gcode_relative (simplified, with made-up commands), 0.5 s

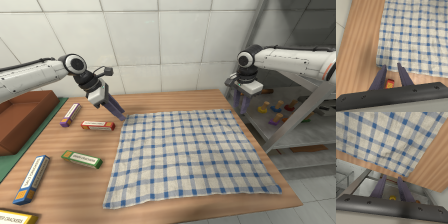R 575 -407 95, 3 -27 -96, 98 20 -2, 40. L 589 162 96, 6 -35 -94, -97 -23 2, 39. Base. Head -6 43. Camera 152 -9 498, 73 -8 -68, -11 -99 0

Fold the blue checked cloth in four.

T1 G91 G1 X64.9 Y-3.0 Z-0.5 A-2.2 B-0.9 C3.2 S40.3
T2 G91 G1 X67.1 Y-3.6 Z-1.1 A-4.0 B-1.8 C2.0 S39.3
